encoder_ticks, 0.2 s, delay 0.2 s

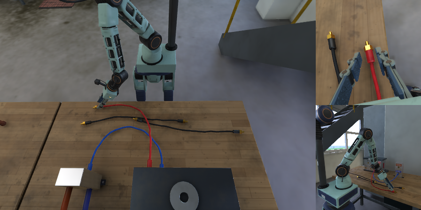R joints 50 29 27 135 -102 44 146, 361 -318 49, 11 -63 -77, -98 -18 1, 36. Torso joints 427. Base. Camera 873 88 865, -53 -4 -85, -3 100 -3
2618,2376,2358,3588,884,2545,3708,36,427,0,0,2048

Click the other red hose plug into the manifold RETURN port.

2625,2424,2360,3583,830,2568,3753,36,427,0,0,2048
